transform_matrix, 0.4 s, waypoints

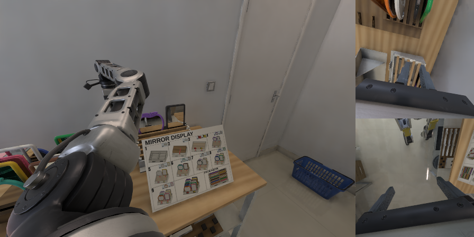R 323 -110 404, 0 0 -100, 0 100 0, 110. L 157 755 337, 1 3 -100, 23 97 3, 26. Base. Head 55 25. Camera 93 75 563, 52 74 -42, 82 -57 0
right matrix: -1.000 0.000 0.000 0.323 0.000 1.000 0.002 -0.110 0.000 0.002 -1.000 0.404; gripper: 0.110
left matrix: -0.972 0.235 0.011 0.157 0.235 0.971 0.033 0.755 -0.003 0.035 -0.999 0.337; gripper: 0.026
base: 0.000 0.000 0.000
head: 0.961 0.436

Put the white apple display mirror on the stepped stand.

left matrix: -0.972 0.235 0.006 0.071 0.235 0.972 0.025 0.736 0.000 0.026 -1.000 0.313
